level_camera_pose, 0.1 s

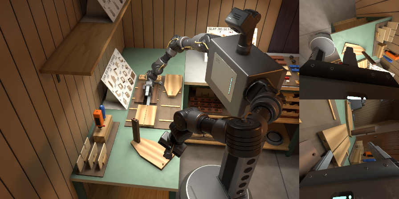R -51 1173 1387, -13 26 -96, -3 -97 -25, 110. L 45 954 738, -26 95 17, -80 -31 52, 0. Base. Camera 1264, -2 65 76, 100 3 0
R487793597487526404497403475110 L511738434474595517420469552000 B500500500

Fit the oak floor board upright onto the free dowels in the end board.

R487794592487526404497403475110
